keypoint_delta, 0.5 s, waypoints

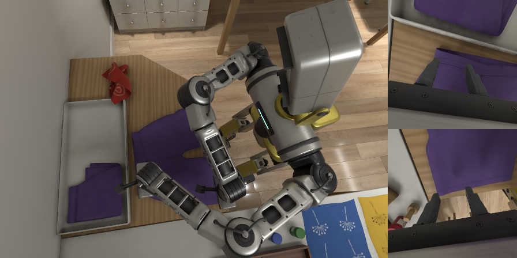R 161 812 29, 0 100 0, -18 0 98, 50. L -127 821 58, -26 97 -5, -18 0 98, 50. Base. Camera 1688, 8 94 32, 100 -8 0

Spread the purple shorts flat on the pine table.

R509541484502501495500501505 L476528483549507514552507504 B500500500
